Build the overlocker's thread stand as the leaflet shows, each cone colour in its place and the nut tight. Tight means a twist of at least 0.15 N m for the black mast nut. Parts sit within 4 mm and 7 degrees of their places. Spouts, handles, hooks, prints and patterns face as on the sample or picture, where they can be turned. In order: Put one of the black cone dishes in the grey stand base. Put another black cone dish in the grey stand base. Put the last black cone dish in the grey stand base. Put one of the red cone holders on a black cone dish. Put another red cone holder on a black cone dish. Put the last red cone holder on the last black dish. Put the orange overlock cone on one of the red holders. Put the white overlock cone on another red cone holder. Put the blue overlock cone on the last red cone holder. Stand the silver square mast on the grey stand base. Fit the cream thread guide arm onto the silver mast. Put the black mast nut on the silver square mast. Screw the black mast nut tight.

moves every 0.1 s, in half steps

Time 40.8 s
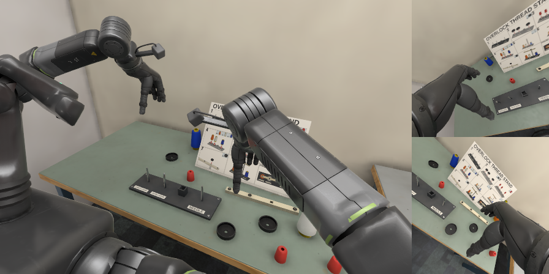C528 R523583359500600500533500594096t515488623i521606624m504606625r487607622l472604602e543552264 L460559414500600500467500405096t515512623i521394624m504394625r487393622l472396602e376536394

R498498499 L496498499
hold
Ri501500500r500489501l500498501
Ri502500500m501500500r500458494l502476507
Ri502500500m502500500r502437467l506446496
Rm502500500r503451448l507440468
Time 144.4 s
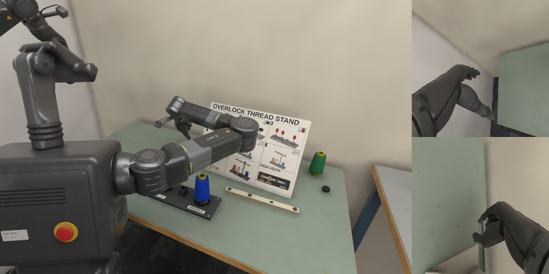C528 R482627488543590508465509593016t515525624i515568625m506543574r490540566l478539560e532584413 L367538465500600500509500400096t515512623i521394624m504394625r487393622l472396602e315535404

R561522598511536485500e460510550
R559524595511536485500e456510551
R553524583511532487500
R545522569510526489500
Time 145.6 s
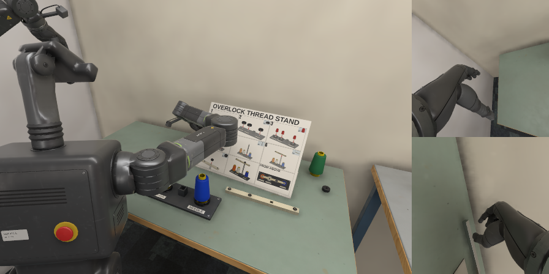C528 R499636515556583499500501600017t515524624i515569625m506543575r490540566l478539560e519588427 L367538465500600500509500400096t515512623i521394624m504394625r487393622l472396602e315535404

R499510497502500501500
R501522496
R501530496
R501532498t500502500i500498500
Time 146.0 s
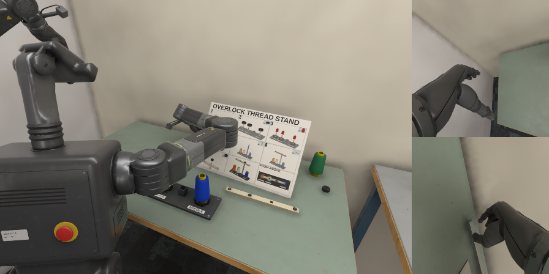C528 R499640515556583500500500600017t515524624i515569625m506543575r490540566l478539560e519590427 L367538465500600500509500400096t515512623i521394624m504394625r487393622l472396602e315535404

R498528499t500504500i500495500
R499520497t500504500
R499508497t500504500i500495500
Rt500503500i500495500
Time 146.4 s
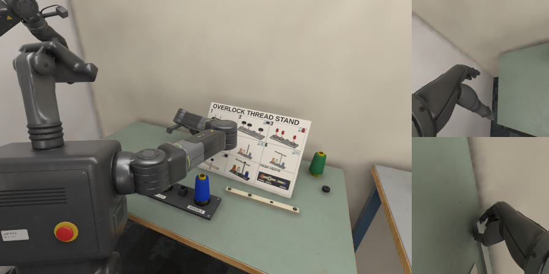C528 R499645515556583500500500600010t515529624i515564625m506543575r490540566l478539560e519592427 L367538465500600500509500400096t515512623i521394624m504394625r487393622l472396602e315535404

Rt500503500i500495500
R499498497503502499500t500503500i501495500
Rt500504500i501494500
Ri501495498r500500499
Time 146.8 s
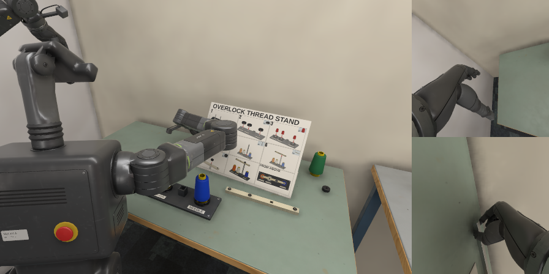C528 R499645515556583501501499600006t515531624i516560626m506543575r490540566l478539560e518592427 L367538465500600500509500400096t515512623i521394624m504394625r487393622l472396602e315535404

R499498497t501510497i502488496m500500497r500500497l501500498
Rt502517494i503482493
Ri503484494m500500497r500500497l501500497
Rt501509497i502491497m500500497r500500497
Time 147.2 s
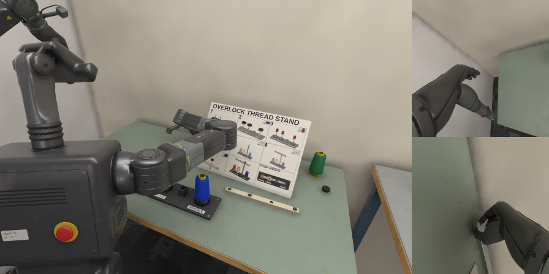C528 R499645515556583500501499600004t515532624i516558625m506544572r490540563l479539558e518592427 L367538465500600500509500400096t515512623i521394624m504394625r487393622l472396602e315535404

Ri501492497m500500497r500500497l501500497
R489498503500498500500t500511497i501489496m500500497r500500497
R473496506498496499500t500510497i501491497m500500497r500500497l500500498
R455494510497494501500t501508498i501493498m500500497l500500498e474494521
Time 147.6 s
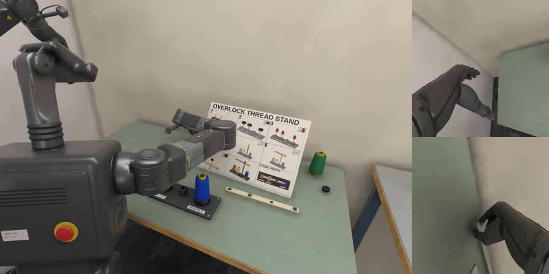C528 R497645515556583501500499600004t515532624i516558625m507544568r490540560l479539555e517592428 L367538465500600500509500400096t515512623i521394624m504394625r487393622l472396602e315535404

R445494514500494500500m500500497r500501497l500500498e469494525
R440494516502494501500m500500497l500501498e463498528
R441496514500494500500m500500497
R440494516
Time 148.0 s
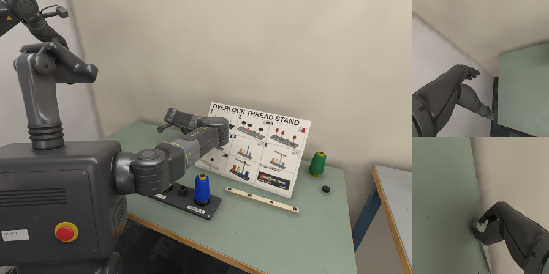C528 R485645519556583503495500600004t515532624i516558625m507544564r491541557l479540552e510592433 L367538465500600500509500400096t515512623i521394624m504394625r487393622l472396602e315535404

R441496514500496500500m500501498r499501499l500501499
R439498514500496500500
R441498514500496500500t501509498i501492498r499502499l500501499
R440498516500496500500
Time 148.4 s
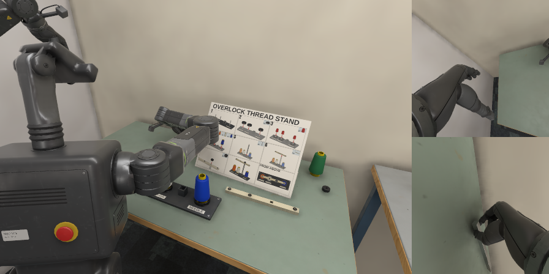C528 R473645522556583504493500600005t515532624i516558625m507545562r490542556l478541551e501593438 L367538465500600500509500400096t515512623i521394624m504394625r487393622l472396602e315535404

R440496516502496501500e449498521
R441496514502496501500
R439496514
R441500514501496498500
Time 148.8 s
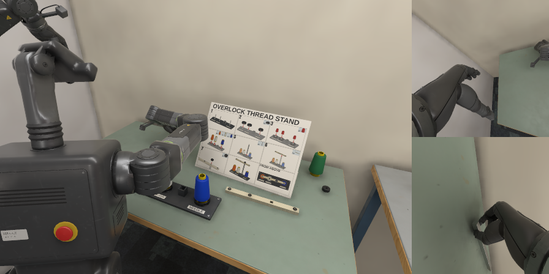C528 R460645526555583505491500600004t515532624i516558626m507545562r490543556l478541551e491593442 L367538464500600500509500400096t515512623i521394624m504394625r487393622l472396602e315534404

R440496516t501510497i502490496
R440496516500496500500t501512497i502488496
R441496514t501514496i502487495
R445496514t502516495i503485494
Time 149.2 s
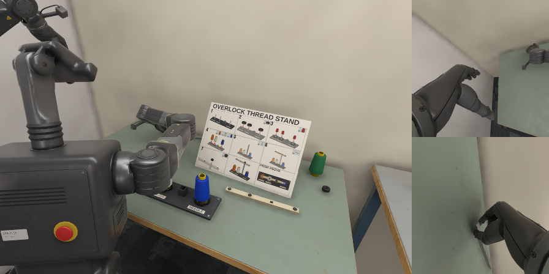C528 R448645529556583506488500599004t515533624i516558625m507545562r490543556l478541551e479594445 L367538465500600500509500400096t515512623i521394624m504394625r487393622l472396602e315535404

R455496510502498501500t502517494i503483493
R468498506t501509497i501492497
R485498501t499500500i499500500
Rt500499500i500502500
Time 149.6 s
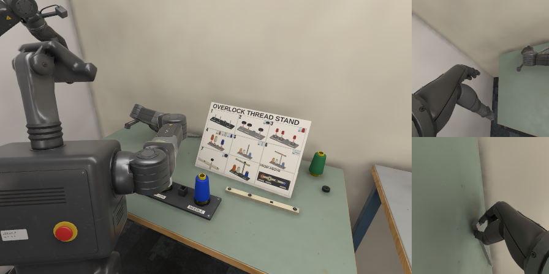C528 R441645531555583507488500599005t515532624i516558625m507545562r490543556l478541551e472594446 L367538465500600500509500400096t515512623i521394624m504394625r487393622l472396602e315534404

R501496498t500499500i500502500
R503496499500502500500t501498500i500502500
Rt500497500i499502500
Rt500492500i499509500m500499504r500499504l500500502
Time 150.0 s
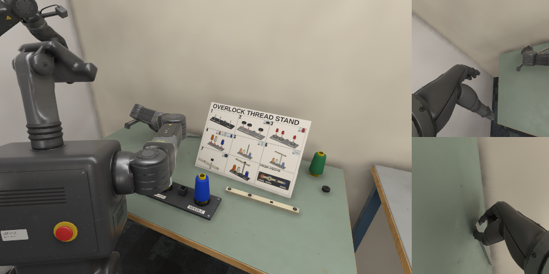C528 R441645531555583507488500599009t515529624i516561625m507545562r490543556l478541551e471594446 L367538465500600500509500400096t515512623i521394624m504394625r487393622l472396602e315534404

Rt500495500l500499503
Rm500499508r501497504l501498506
Rm500500504r500499505
Rr500499505l500500503
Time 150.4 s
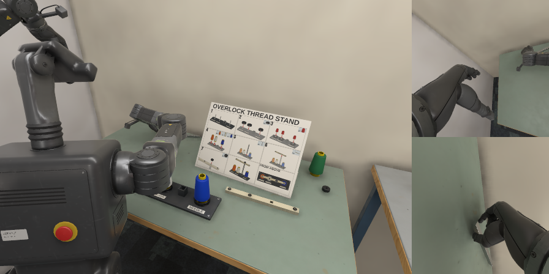C528 R441645531555583507488500599017t515524624i515569625m507543569r490540561l479539556e471594446 L367538465500600500509500400096t515512623i521394624m504394625r487393622l472396602e315535404

Rm499500502r500501503l500500502
Rm499501503r500500502l500500502
Rm500500502r500500502
R503498497m500500502
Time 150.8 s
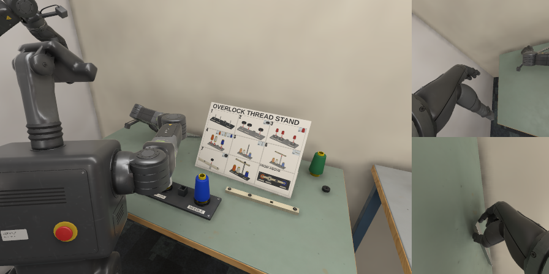C528 R441645531555583507488500599018t515524624i515570625m506544571r490540565l478539559e471594446 L367538465500600500509500400096t515512623i521394624m504394625r487393622l472396602e315535404

Rm500500502
Rm500500502
Rm500500502
hold
R501496498501500503500
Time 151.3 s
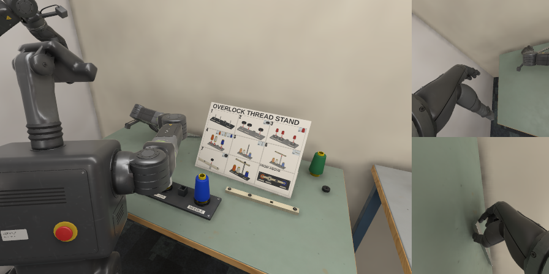C528 R441645531555583507488500599017t515524624i515570625m506543574r490540566l478539559e472594446 L367538465500600500509500400096t515512623i521394624m504394625r487393622l472396602e315535404

R501496498501506509500
R504496499500512519500e506496500
R505496497500516527500
R507494498501518530500
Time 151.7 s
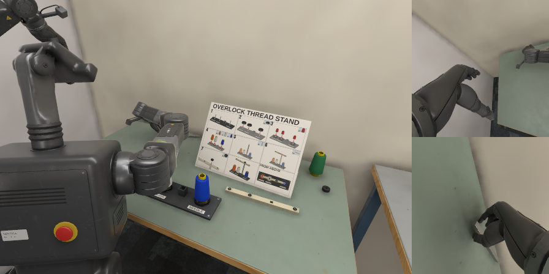C528 R441645531543590503497498600017t515524624i515570625m506543574r490540566l478539559e474594446 L367539465500600500509500400096t515512623i521394624m504394625r487393622l472396602e315535404

R505494497500518532500
R505496497500518532500t500503500i500497500
R505498497500516527500t500505500i500495500
R503498499499512521500t500505500i500495500
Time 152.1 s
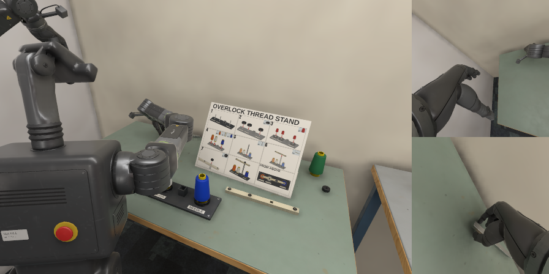C528 R441645531524597498509499600012t515528624i515566626m506543574r490540566l478539559e478595445 L367538465500600500509500400096t515512623i521394624m504394625r487393622l472396602e315535404

R503498499500508513500t500504500i500494500
Rt500504500i501494500
Rt500504500i501494500
Rt500504500i501494500
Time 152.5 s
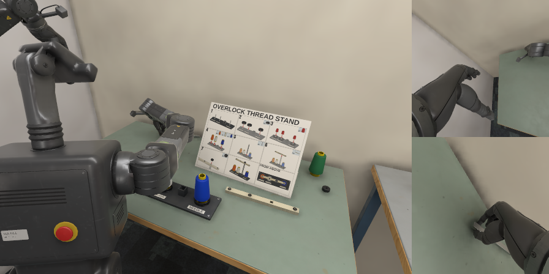C528 R442645531521598498512500599005t515532624i516560626m506543574r490540566l478539559e479595445 L367538465500600500509500400096t515512623i521394624m504394625r487393622l472396602e315535404

Rt500504500i501494500
R501498498500502500500t500505499i501494498
Rt501516494i502484493m500500497r500500497l501500498
Rt502526489i504475488
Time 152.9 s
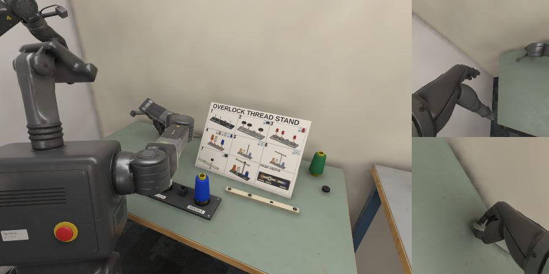C528 R442645531521598498513500599002t515534624i516557625m506544573r490540565l479540558e478595445 L367539465500600500509500400096t515512623i521394624m504394625r487393622l472396602e315535404

Rt503528488i505474487m500500497r500500497l501500497
Ri505473487m500500497r500500497
Rm500500497r500500497l501500498
R492498491500504500500m500500497r500500497l500500498
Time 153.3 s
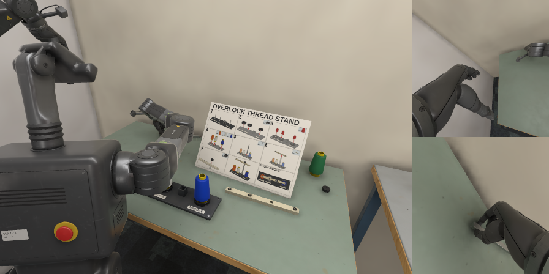C528 R442645531521598498513500599001t515535624i517557625m506544569r490540561l479540555e478595445 L367538465500600500509500400096t515512623i521394624m504394625r487393622l472396602e315535404

R481496481500512500500m500500497r500500497l500500498
R469496473500520500500
R462496469500524500500m500500497r500501497l500501498
R458496467500526500500
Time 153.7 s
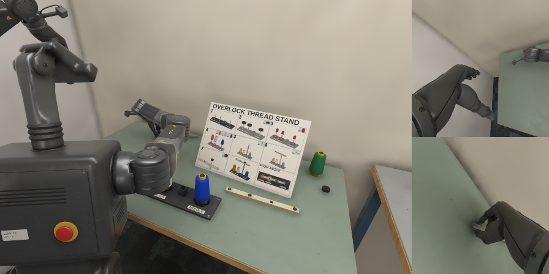C528 R435645526520598495527500596001t513535624i517557625m506544566r490541558l479540553e475596446 L367538465500600500509500400096t515512623i521394624m504394625r487393622l472396602e315535404

R459496465500528500500t507527489m500500497l500501498e454494504
R462496469500526500500
R467494472500522500500m500501498r499501499l500501499
R478498478498516499500t504514496i501486495m500501500r500501500
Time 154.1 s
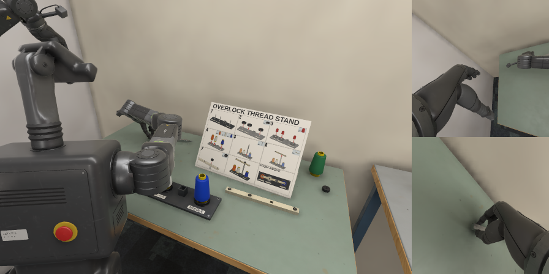C528 R427644520519598492543499590001t512535624i517557625m506545563r490541556l478541551e467595446 L367538465500600500509500400096t515512623i521394624m504394625r487393622l472396602e315535404

R491498489t499500500i499500500m500500501r500500501l500500501
R497498495500504500500t500499500i501501500r500499501
Rt500499500i501501500
Rt501499499i501502499
